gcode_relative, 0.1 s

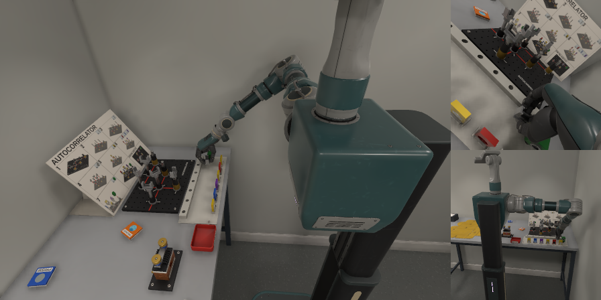R 400 -462 42, 0 -1 -100, 98 19 0, 18, tips 15 31 124, 23 64 125, 7 64 125, -10 40 61, -21 40 55. Base. Camera 207 386 698, 10 -81 -57, -99 -9 -5

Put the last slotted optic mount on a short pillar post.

G91 G1 X10.8 Y4.4 Z11.6 A0.0 B0.1 C4.9 S3.1
M100 (middle) -0.8 -1.0 0.1
M100 (little) -0.2 0.2 -1.3
